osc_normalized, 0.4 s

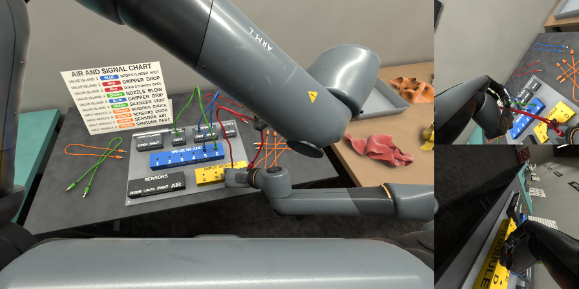R 375 -64 77, 51 0 -86, -3 100 -1, 5, tips 17 35 123, 24 54 124, 6 60 125, -13 52 121. L 402 -92 385, -4 34 -94, -99 -12 0, 0, tips 17 -36 108, 24 -52 109, 6 -45 64, -14 -43 56. Base. Head 0 57. Camera 120 0 715, 54 0 -84, 0 -100 0

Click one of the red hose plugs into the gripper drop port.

[0.000, 0.000, 0.000, 0.000, 0.000, 0.000, 1.00, 0.000, 0.000, 0.000, 0.000, -0.007, 0.001, 0.000, -0.009, -0.003, 0.000, 0.000, 0.000, 0.000, 0.000, 0.000, 0.000, 0.000, 0.000, 1.00, 0.000, 0.000, 0.000, 0.000, 0.000, 0.000, 0.000, 0.000, 0.000, 0.000, 0.000, 0.000, 0.000, 0.000, 0.000, 0.000, 0.000]
